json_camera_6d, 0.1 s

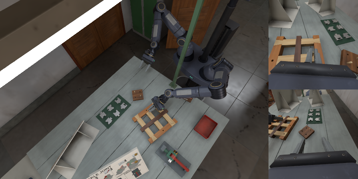R 81 -188 1295, -45 86 25, -79 -52 34, 60. L 128 171 1185, -64 63 44, -46 -77 44, 6. Base. Camera 1251, -8 -45 -89
{"right": {"position": [0.081, -0.188, 1.295], "rotation": [-0.418, 0.042, -0.907, -0.786, -0.516, 0.339], "gripper": 0.060}, "left": {"position": [0.128, 0.171, 1.185], "rotation": [-0.619, -0.077, -0.781, -0.458, -0.773, 0.439], "gripper": 0.006}, "base": [0.000, 0.000, 0.000]}

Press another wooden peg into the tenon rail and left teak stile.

{"right": {"position": [0.080, -0.188, 1.295], "rotation": [-0.418, 0.042, -0.907, -0.786, -0.517, 0.339], "gripper": 0.060}, "left": {"position": [0.163, 0.210, 1.162], "rotation": [-0.587, -0.026, -0.809, -0.548, -0.723, 0.421], "gripper": 0.000}, "base": [0.000, 0.000, 0.000]}
